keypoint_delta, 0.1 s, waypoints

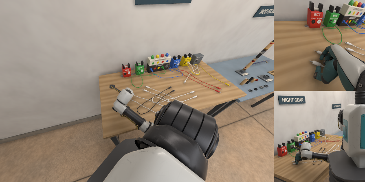R -96 618 471, -35 92 17, 44 0 90, 11, tips 17 28 106, 17 66 108, 6 43 74, -10 40 66, -22 39 60. Base. Head -51 49. Camera 627, 1 76 65, 100 -1 0

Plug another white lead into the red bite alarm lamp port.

R496513502502500505498500497t500500500i500500500m500500500r500500499l501501500 B500500500 E501500
